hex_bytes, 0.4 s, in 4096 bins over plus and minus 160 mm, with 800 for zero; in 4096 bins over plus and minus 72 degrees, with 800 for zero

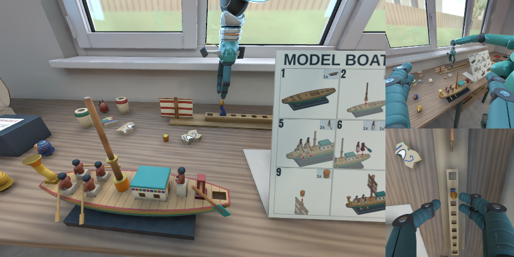R 103 167 487, -1 100 -1, 9 1 100, 32, tips 0 -25 146, 12 24 146, -12 24 147. L -391 -141 -50, 63 11 77, 77 0 -64, 126, tips 0 75 145, 12 -74 147, -12 -74 147. Base. Head -20 33. Camera 291, 0 55 84, 100 0 0

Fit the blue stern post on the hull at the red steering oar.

8037FA85C800800800BFC800800800800800800800800800800800800800800800000800800800800800800800800800800800800800800
